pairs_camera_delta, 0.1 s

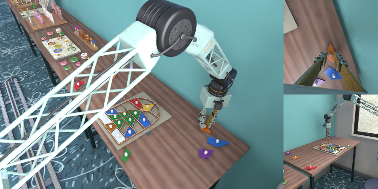R 360 163 1061, 0 75 66, 99 -8 9, 29. Base. Camera 863, 0 -75 -66

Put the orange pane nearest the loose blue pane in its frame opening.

position x=+0 y=+2 z=+2 rotation rx=+0.1 ry=+0.1 rz=-0.1 grip=+1
